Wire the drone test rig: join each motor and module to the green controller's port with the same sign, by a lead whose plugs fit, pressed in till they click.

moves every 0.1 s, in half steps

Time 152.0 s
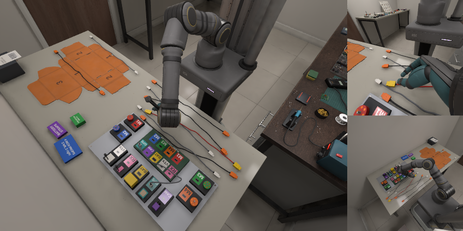C555 R488656367441572535561512578001t513529604i513549605m505537563e508575394

R497558503541490480500
R499552503527494486500
R498540501
R498524501
R498512501e496512500
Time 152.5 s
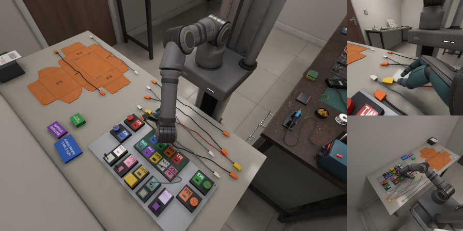C555 R488665368445571545559495581001t513529605i513549605m505537563e508589386

Re494506502
R498500501500500500500
hold
hold
R501500502500498500500
R499502507500494500500
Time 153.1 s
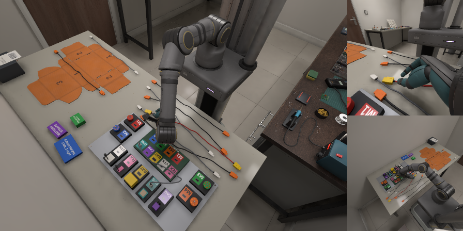C555 R488666368445571545559495581001t513529605i513549605m505537563e508590387

R495506513500490500500
R488512518
R482520519
R481526517
R482528514
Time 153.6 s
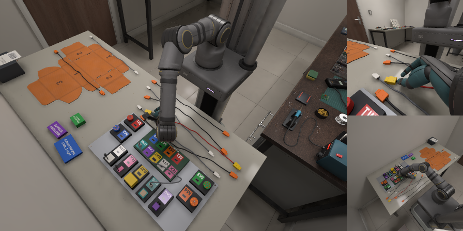C555 R486669370443570542555495583001t513529605i513549605m505537563e507590388

R489524509
R493518505t500497500i500503500
Rt500491500i499509500
R498506501t499489500i499509500
Rt498488500
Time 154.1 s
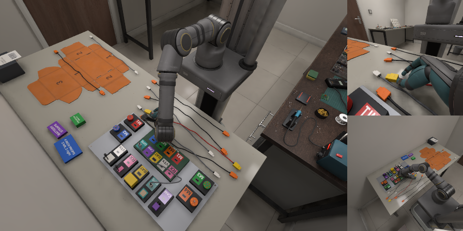C555 R485672372443570542555495583007t515526604i513555605m505537563e506592388

Rt497489500i500504500
Rt496490501i500504501
R498502501i500504501
R491502504t495493501
R483504507t494494501
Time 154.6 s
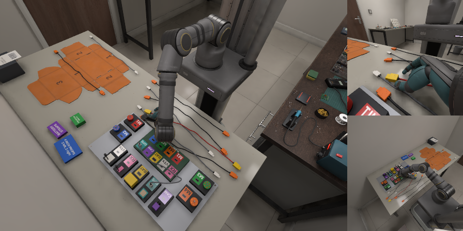C555 R484672372443570542555495583017t515519604i513560606m505537563e506592388

R476504510
R474504511t494495501i500499500
R480506509t493496500
R487508506t495500500i500496500
R493510503t497505500i500494500
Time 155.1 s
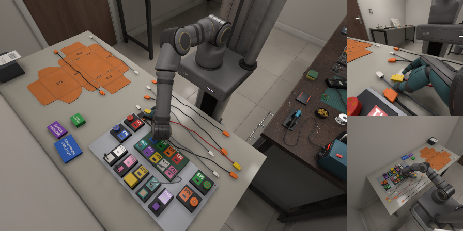C555 R481672373442570542555496583018t515517605i513559606m505537563e505591389

Rt498505500i500493500
Rt497505500i500493500
Rt497506499i500492499
Rt497506499i500491499
Ri500491499
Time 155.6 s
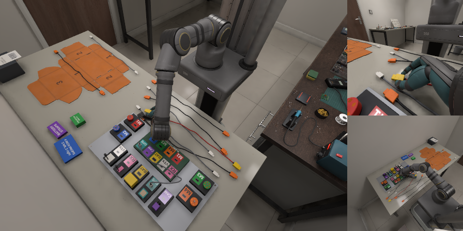C555 R481672373443570543555495583010t516523605i513553606m505537563e505592389

Rt497499500
Rt498507498i501488496m500500499
Rt499515495i503481492m500500497
Rt500522492i504476488
Ri504478490m500500497
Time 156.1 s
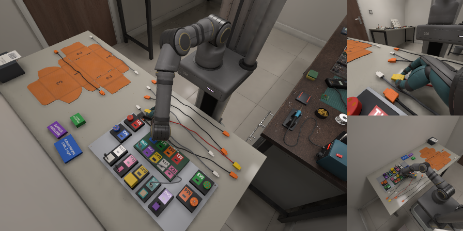C555 R481672373443570542555495583007t516524604i514550606m505537560e505592388

Rt499521493i503478490m500500497
hold
hold
Rm500500497
hold
R499504498496500500500
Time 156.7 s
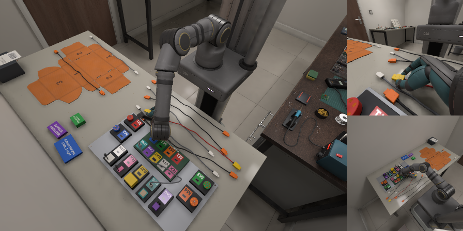C555 R481672373443570543555495583007t515524604i513549606m505537555e505592389

R499494498490504502500m500500498
R498480494481510506500
R500464489469518514500
R500452485458524518500t500516495i503484494m500501498
R502448480449530522500t500510498i502490497
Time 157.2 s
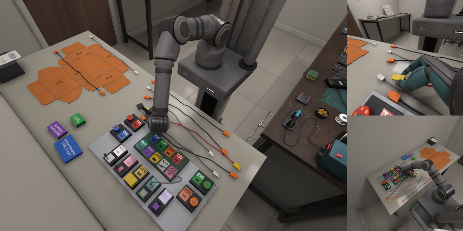C555 R481667371441573535563515576007t515524604i513550606m506538553e504584393

R502452475445532524500
R503458471443534525500t499510497
R504464468442534523500e507434551
R502468464442534523500e511440550
R502470464442532523500e515444546
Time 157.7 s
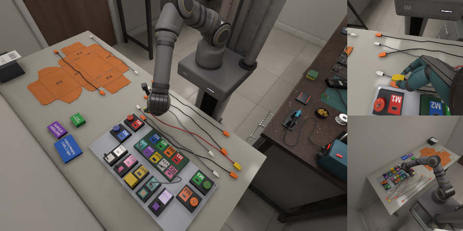C555 R481658364434573519572553545008t514523604i514550606m506538552e505568403

R503474462442532523500t501511497
R504476459442532523500
R503478457440532522500
R502480455439530520500
R502480454438530518500
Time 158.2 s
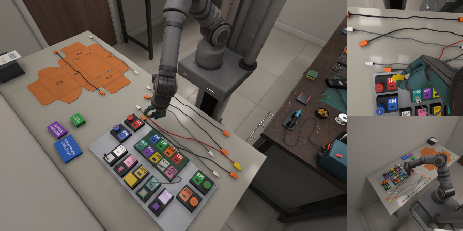C555 R482653355425566505566575500008t514523604i514550606m506538552e511558410

R503482451439528515500
R501484447438526512500
R502486445436524508500t502512497i501488496
R500486445435520502500
R502488445437514495500t503514496i502486495
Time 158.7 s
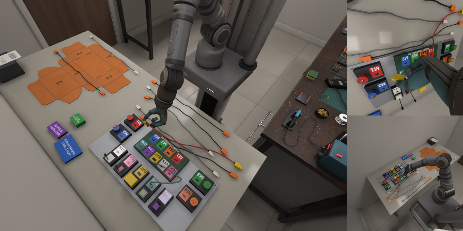C555 R482650343420560491557569455008t515524604i513550606m506538552e519551413

R500490445438508488500t502516495i503484494
R500494445441502480500t501514496i502486495
R500494444443496474500t501516495i503484494e517502473
R496496441443492470500t500518494i503482493
R495498433443488468500t501520493i504480491
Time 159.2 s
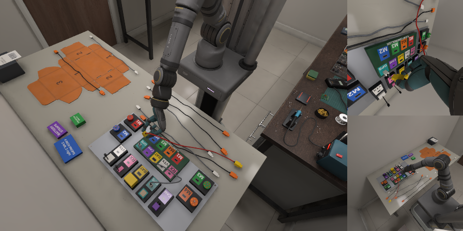C555 R482649330430563465565535432007t516524604i513550606m506538552e523551409

R492500425447486464500t501522492i504478490
R489504420457484462500
R488510418470482461500
R487518419482484464500
R486528423492488471500
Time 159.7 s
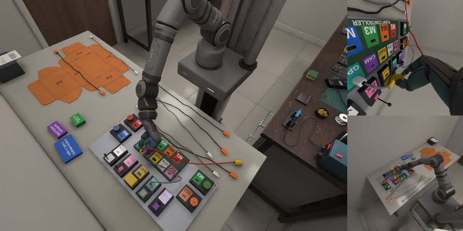C555 R481651312453567442577499436007t516524604i513550606m506538552e510562404

R485540426498492481500
R486544436500496489500
R486542452t501520493i504481492
R489532470499500498500t501522492i504479491
R493520483t500519494i503482493
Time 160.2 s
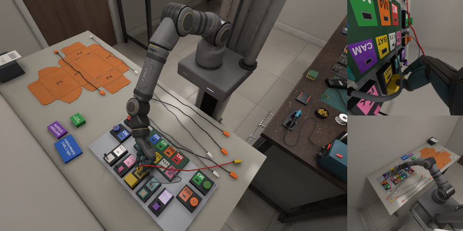C555 R478660301459570441578493438007t516524604i513550606m506538552e506576395

R495510493t499512497i502488496
Rt499510498i502490497
Rt499510497
hold
hold
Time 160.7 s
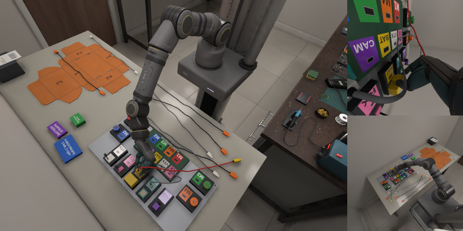C555 R478661300459570441578493438008t515524604i513550606m506538552e506577394

hold
hold
R498500501507496495500
R498500501513494490500
R498504501513494490500
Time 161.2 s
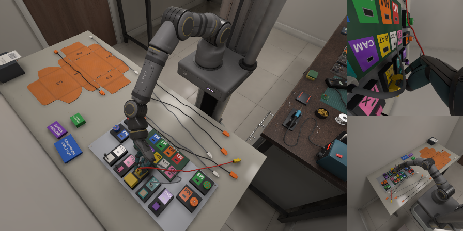C555 R478661301463573443579493439008t515524604i513550606m506538552e506578393

R498506501
R498506501
R500506500499500498500
R500506500497502497500
R498508501496504495500
